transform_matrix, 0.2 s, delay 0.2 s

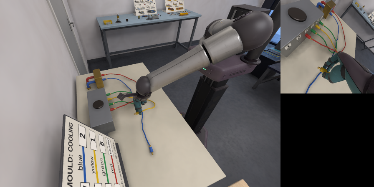R 532 101 80, -1 25 -97, -4 -97 -25, 8, tips 14 33 125, 24 56 126, 5 55 125, -11 42 56, -22 42 51. Base. Camera 673 516 648, -24 -67 -70, -94 35 -1
matrix: 0.999 -0.044 -0.008 0.532 -0.041 -0.967 0.252 0.101 -0.019 -0.252 -0.968 0.080; gripper: 0.008; thumb: 0.014 0.033 0.125; index: 0.024 0.056 0.126; middle: 0.005 0.055 0.125; ring: -0.011 0.042 0.056; little: -0.022 0.042 0.051
base: 0.000 0.000 0.000

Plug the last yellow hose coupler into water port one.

matrix: 0.998 -0.062 -0.004 0.537 -0.059 -0.965 0.257 0.097 -0.019 -0.257 -0.966 0.077; gripper: 0.000; thumb: 0.018 0.060 0.116; index: 0.021 0.043 0.121; middle: 0.005 0.044 0.120
